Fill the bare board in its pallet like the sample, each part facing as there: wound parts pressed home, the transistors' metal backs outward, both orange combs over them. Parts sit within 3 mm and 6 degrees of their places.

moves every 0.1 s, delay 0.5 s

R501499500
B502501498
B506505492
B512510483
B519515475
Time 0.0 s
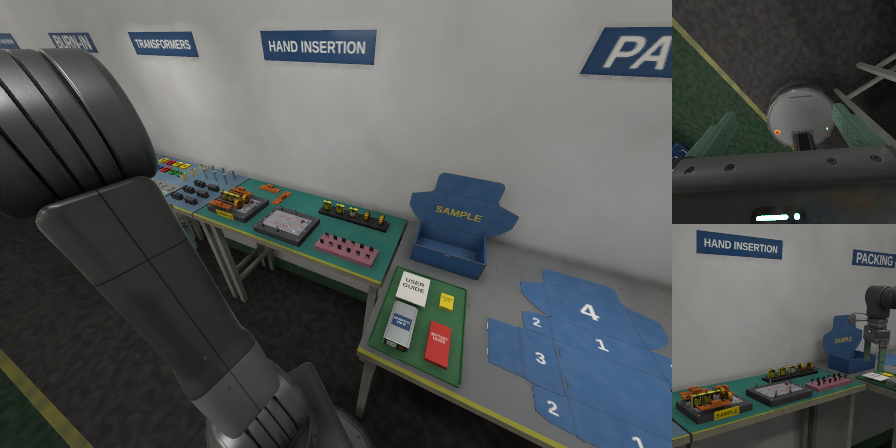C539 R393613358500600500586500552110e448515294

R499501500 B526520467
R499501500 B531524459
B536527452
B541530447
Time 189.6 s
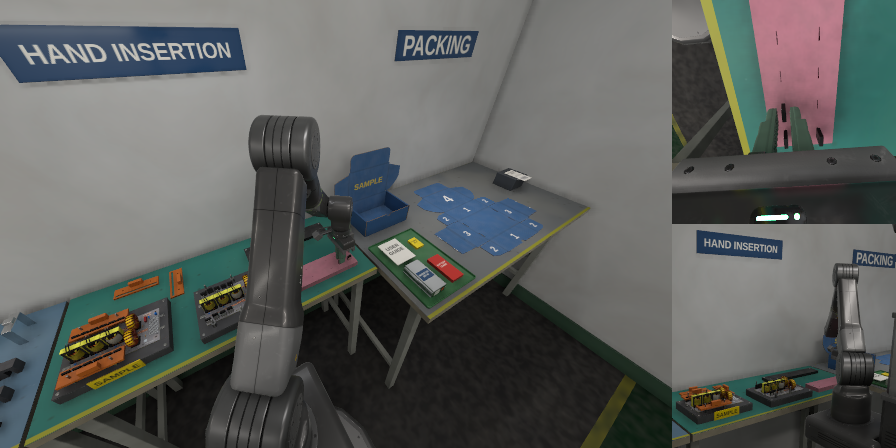C539 R506666403500600500449500586013e481538347

hold
hold
R500498499
R500493499
R498486498
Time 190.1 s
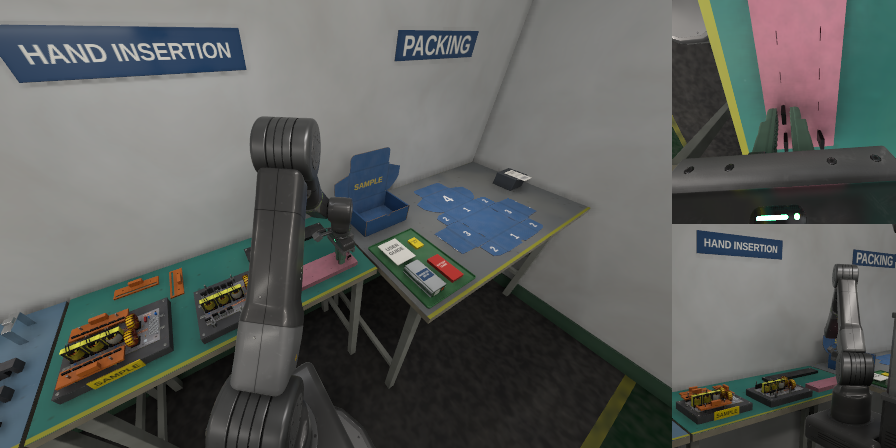C539 R506667403500600500449500586013e481539347

R492479494
R484475489
R471475481
R461478475
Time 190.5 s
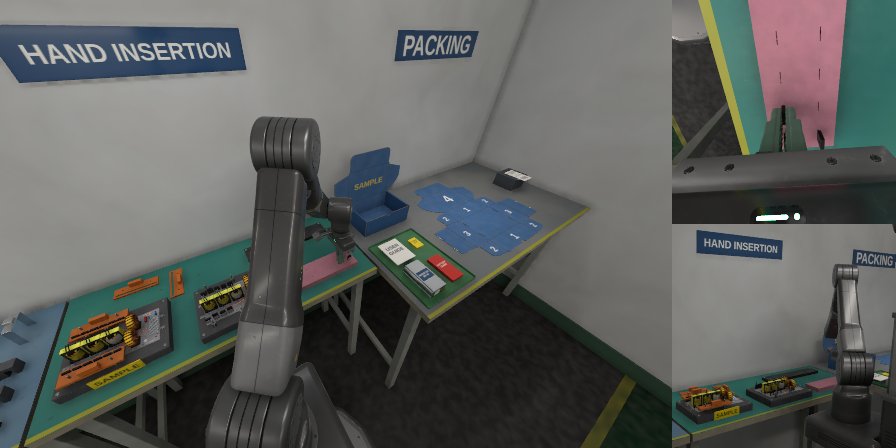C539 R506667403500600500449500586004e481538346

R456482472
R455486471
R454488470
R454490470
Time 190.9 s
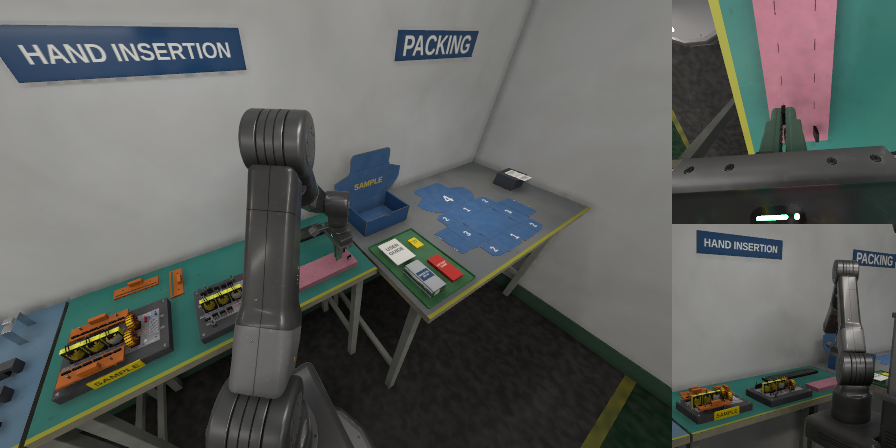C539 R498657398500600500449500586004e476531338

R454491470
R453491470
R453491470
R454492471
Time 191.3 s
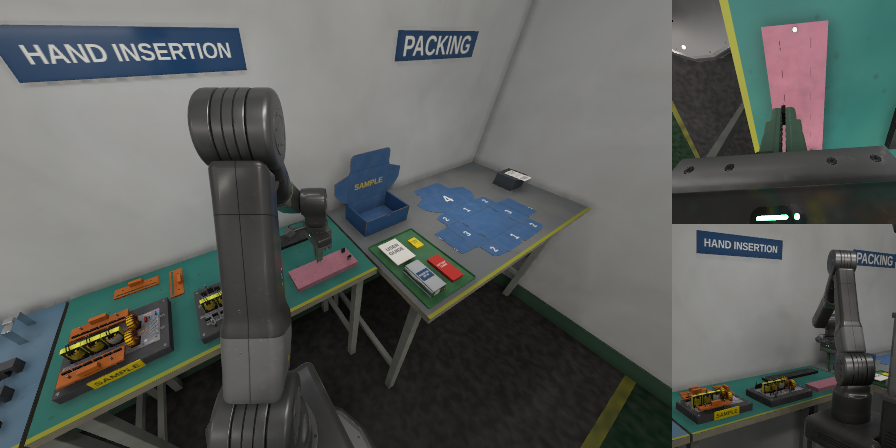C539 R482651388500600500449500586004e467523325

R454493471
R453495471
R453498470
R454502471
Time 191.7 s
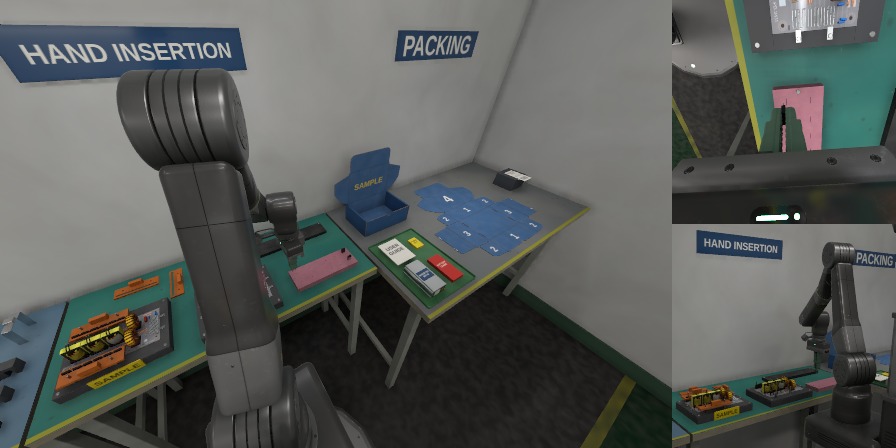C539 R461647376500600500449500586004e459518313

R460513475
R468524481
R482531489
R494530497
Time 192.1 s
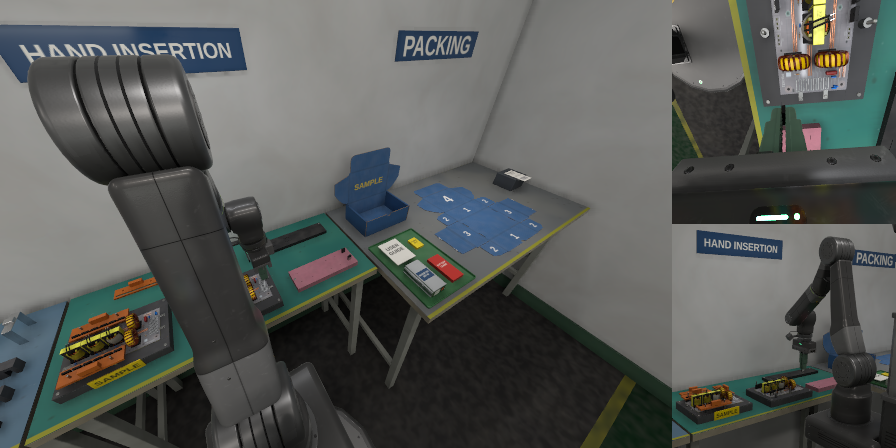C539 R441644364500600500449500586004e454516303

R500523500
R501514500
R501506499
hold
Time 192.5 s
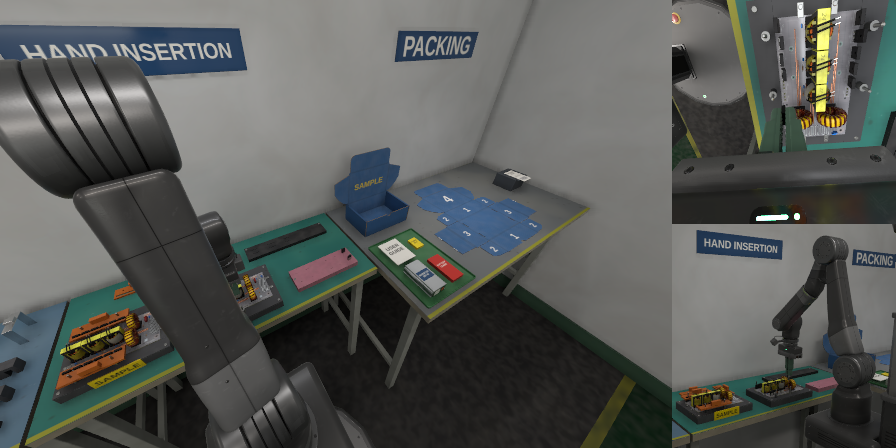C539 R425652354500600500449500586004e445518306

hold
hold
hold
R501500500
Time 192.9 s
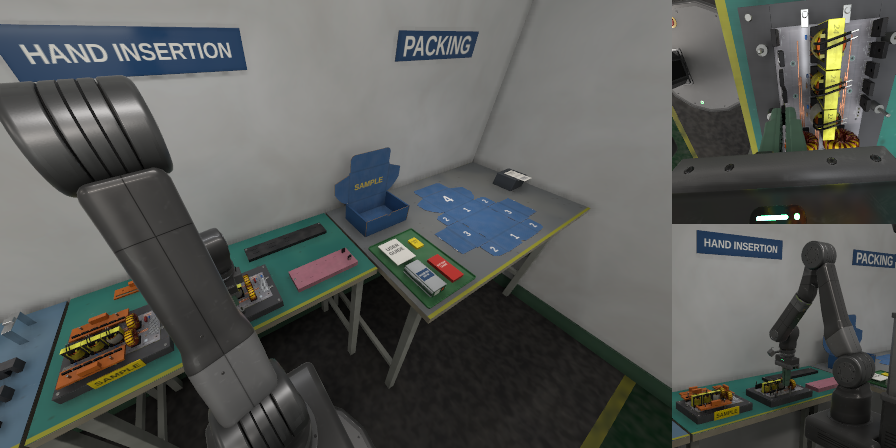C539 R425660354500600500449500586004e441521311

R501500501
hold
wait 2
R501502499
R501505499
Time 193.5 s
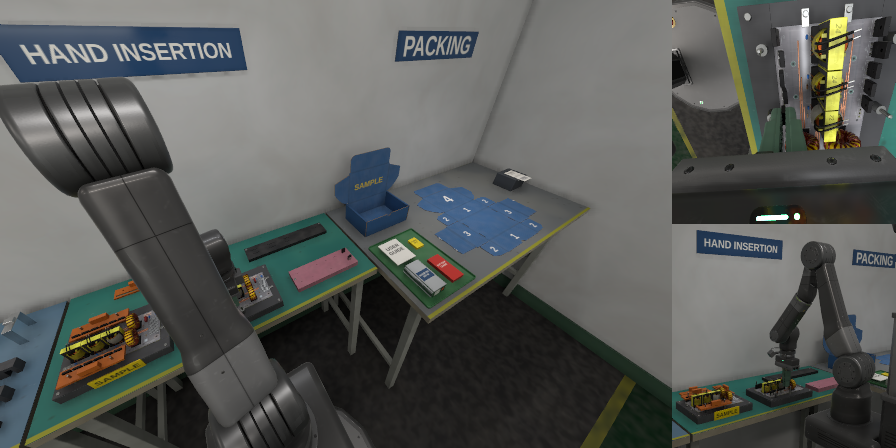C539 R425661354500600500449500586004e441521311

R501505499
hold
R500501500
R500501500
R500502499
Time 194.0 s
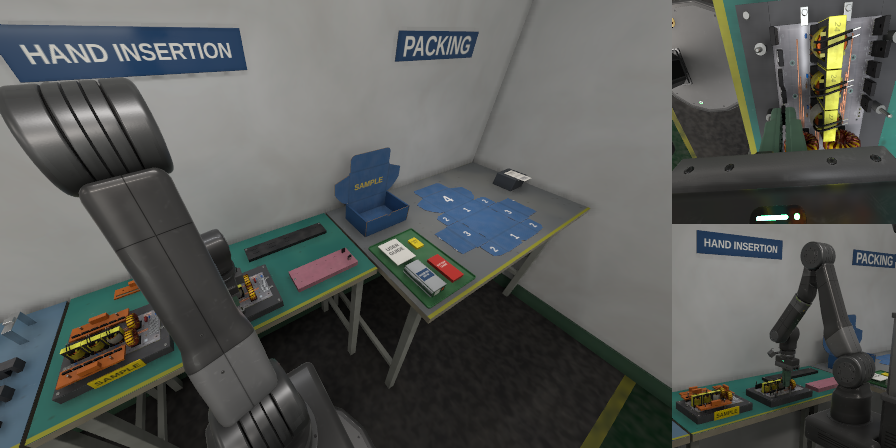C539 R425661354500600500449500586004e440522312

R501503499
R501503499
R500503499
hold
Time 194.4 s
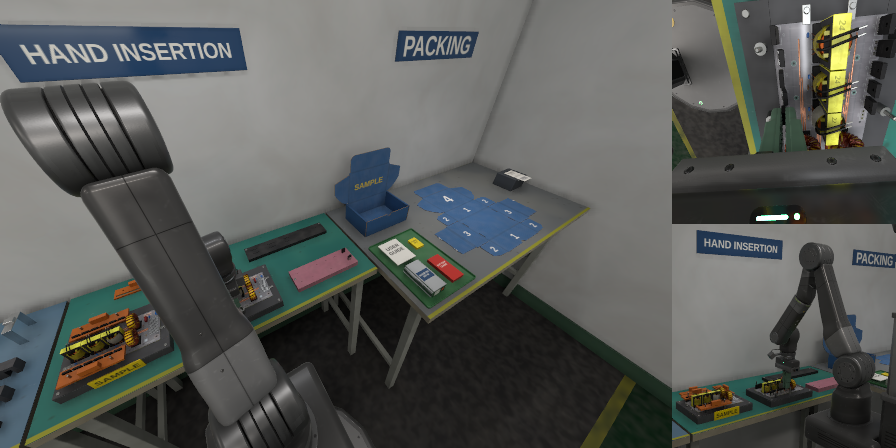C539 R425663354500600500449500586004e439522313

hold
R501500500
hold
R500500499500500500510
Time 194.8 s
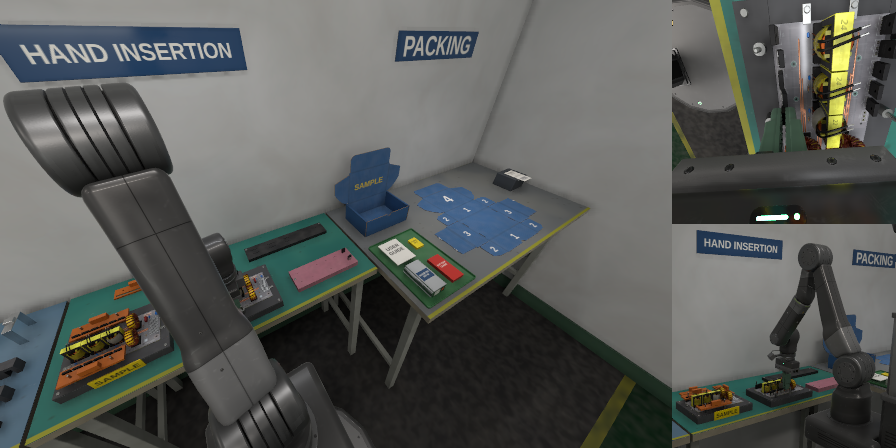C539 R425664354500600500449500586004e438523314

R500500499500500500506
hold
hold
R501499500
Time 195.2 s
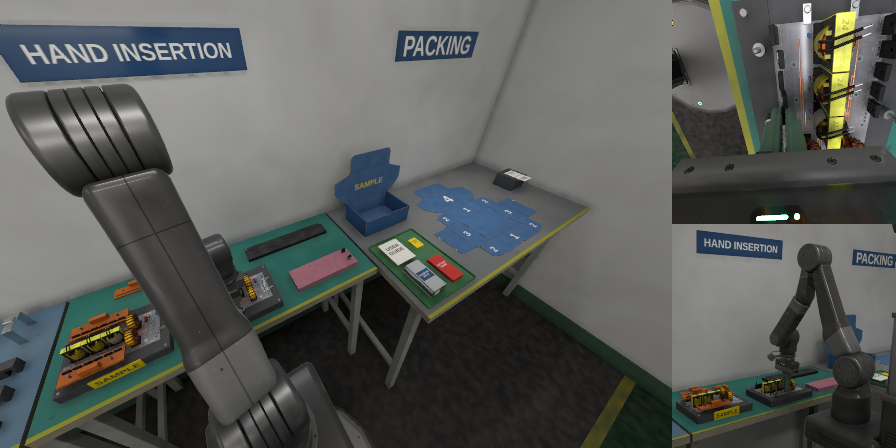C539 R425664354500600500449500586004e438523314

R501493500
R501486500
R503478501
R506471504
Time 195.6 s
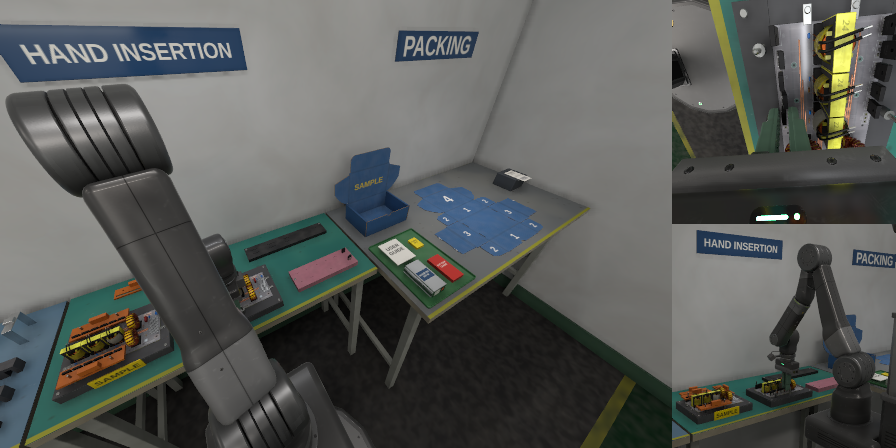C539 R425664354500600500449500586009e438523314

R518470513
R530473522500500500504
R537481529
R540488531
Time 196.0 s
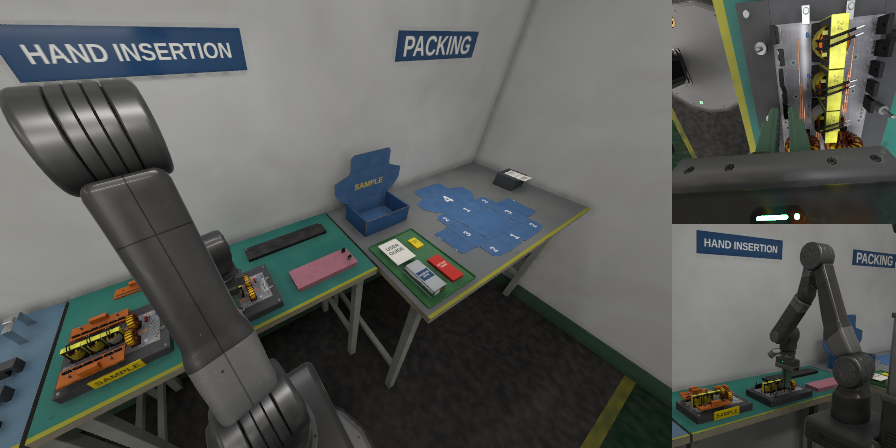C539 R426659354500600500449500586009e442521310

R542494532
R543498532
R542501532
R542502532
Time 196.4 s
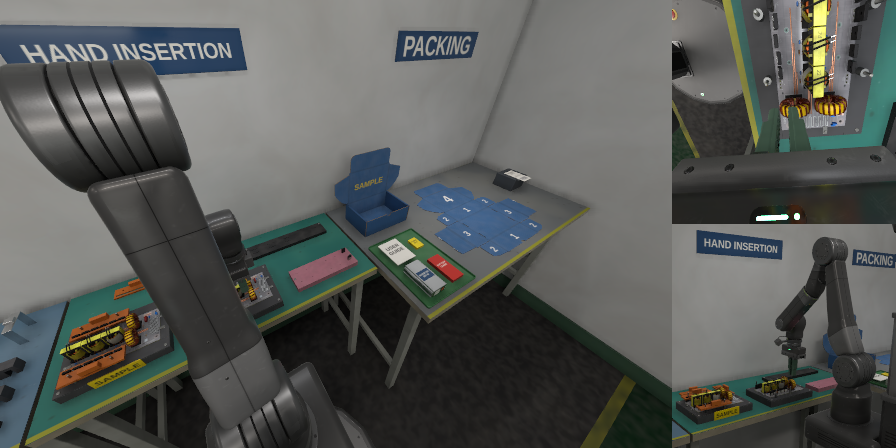C539 R437648363499600500449500586014e452517307

R542503532
R542503532
R542503532
R542503531
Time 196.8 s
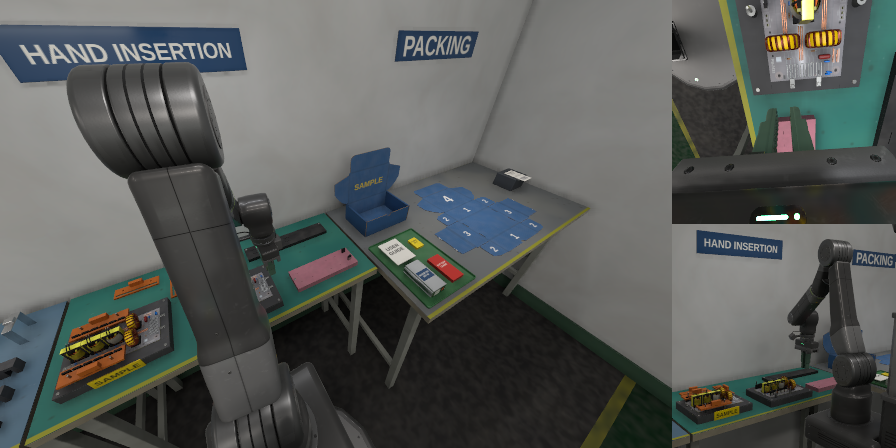C539 R455646376499600499449500586013e458519314

R542503531
R541504531
R541506531
R540509531
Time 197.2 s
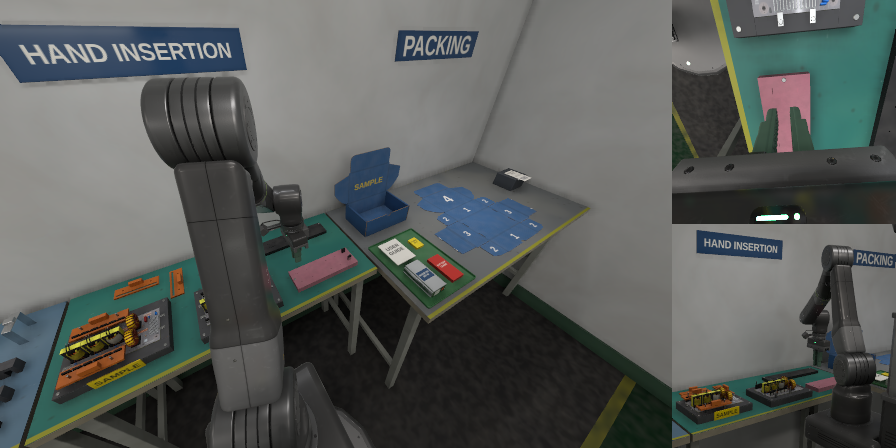C539 R473647390499600499449500586013e465523326

R539512530
R535516526
R526519519
R516520512
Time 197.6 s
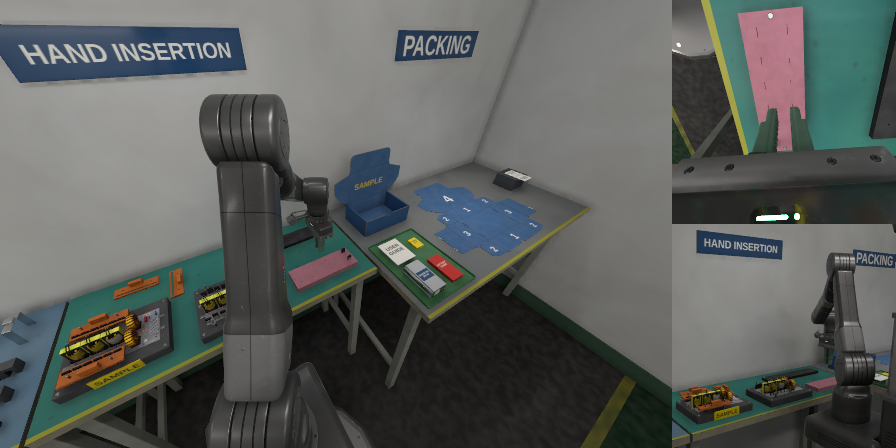C539 R492650404499600499449500586013e473530337

R508516505
R502511501
R500505499
hold
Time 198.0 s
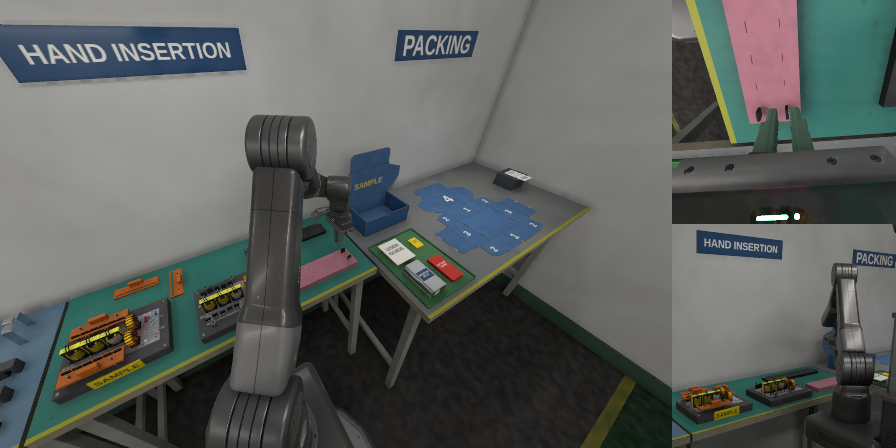C539 R506657415499600499449500586013e480540348

hold
R499499499
hold
hold
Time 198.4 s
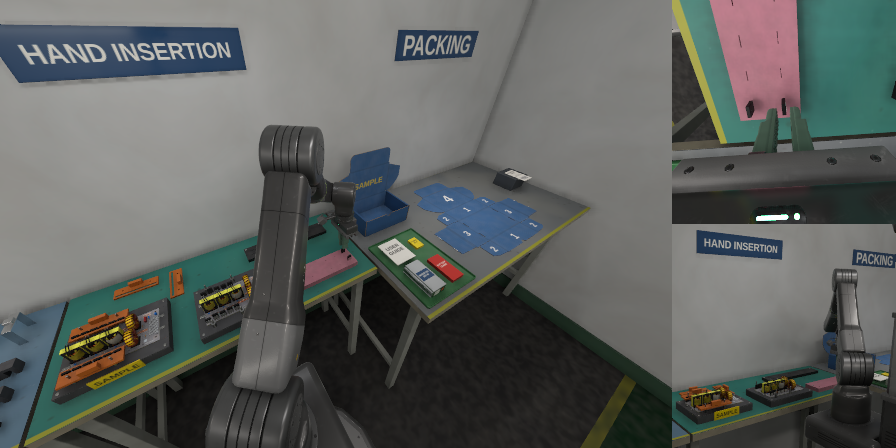C539 R509662417500600499449500586013e482543352

R499499498
hold
R499499499
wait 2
R500503499
R500507499
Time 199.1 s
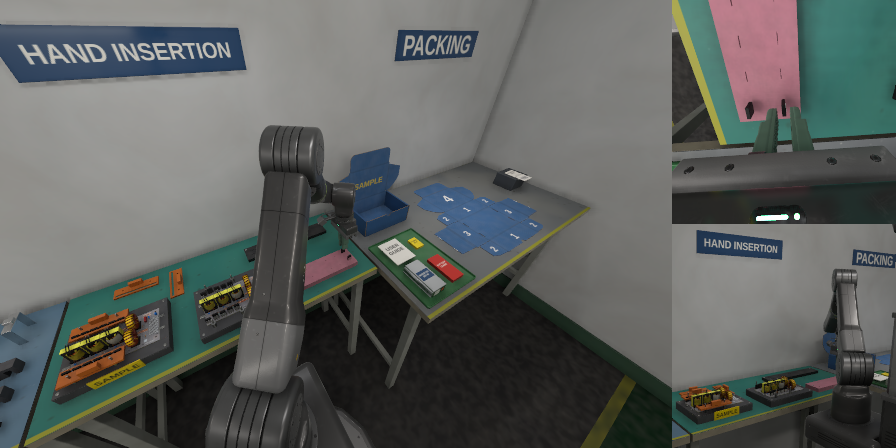C539 R509662417500600500449500586013e482543352

R500509499
R500508499
R500505498
R499503498
R499501499
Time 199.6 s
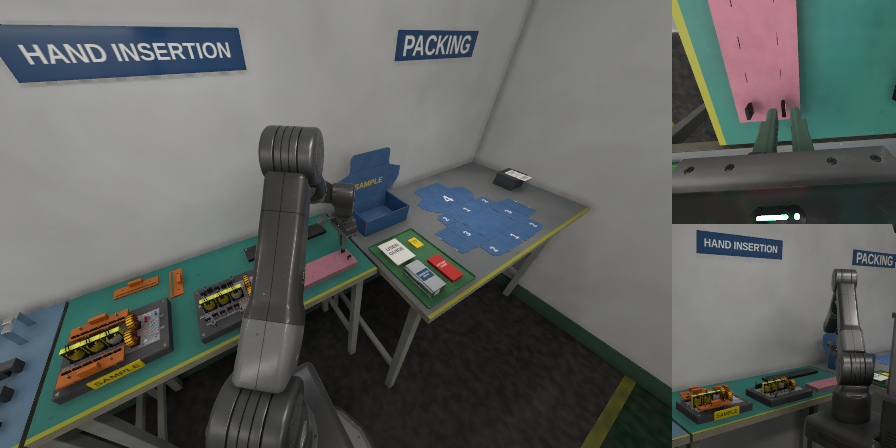C539 R508664417500600500449500586013e482544353

hold
R500499499501500500487
hold
R500499499
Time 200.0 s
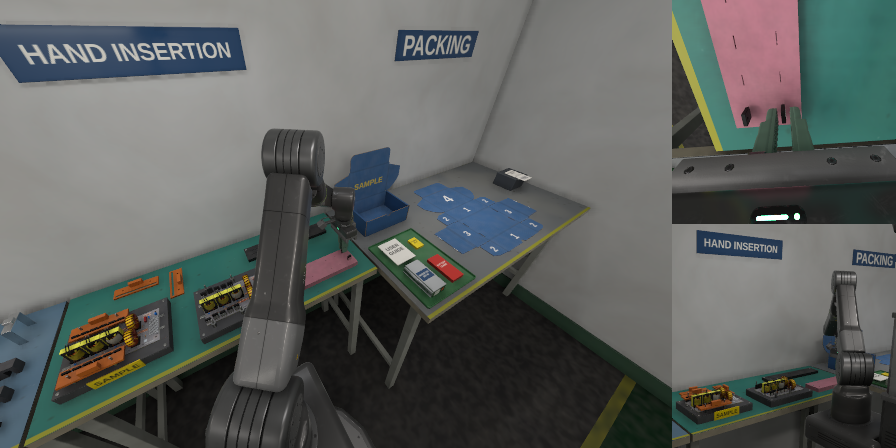C539 R509667417500600500449500586013e482546354

hold
hold
hold
hold
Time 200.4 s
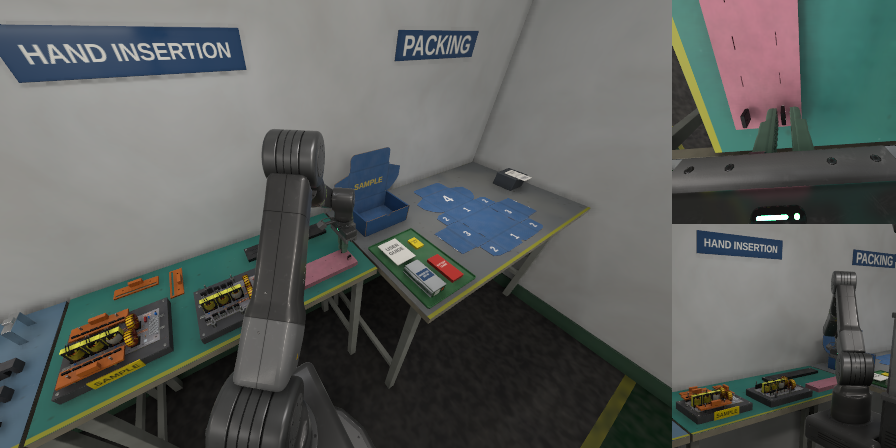C539 R508667417500600500449500586013e482545354

R499493499
R498487499
R492479496
R484475492
R472474486
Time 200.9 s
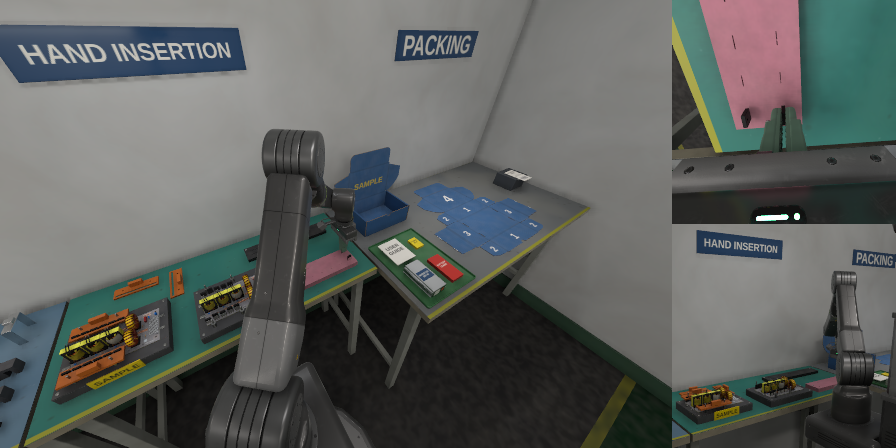C539 R509667417500600500449500586004e482546354

R462477482
R455481480
R454484480
R453486479
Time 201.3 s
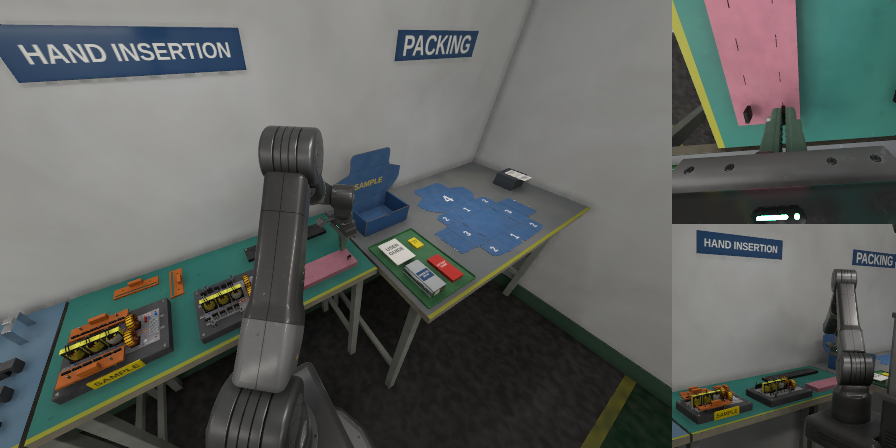C539 R506661416500600501449499586004e480541349

R453488479
R453489478
R453490478
R453490479
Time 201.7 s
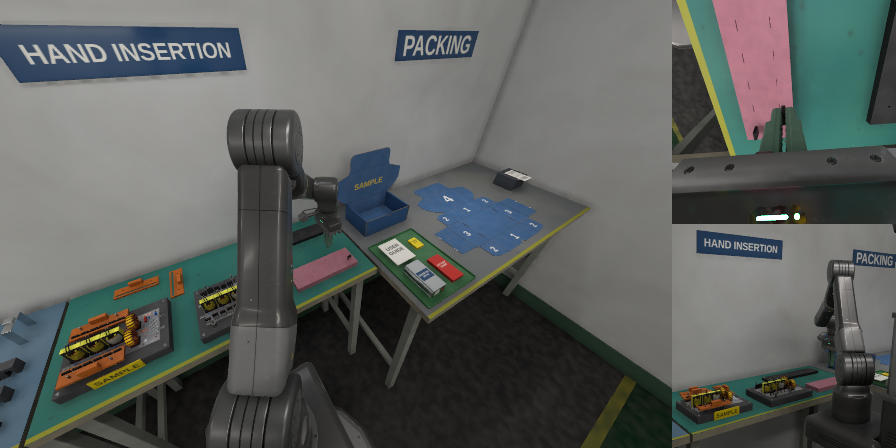C539 R489652409500600501449499586004e470532340

R452490479
R452490479
R453491479
R453493478
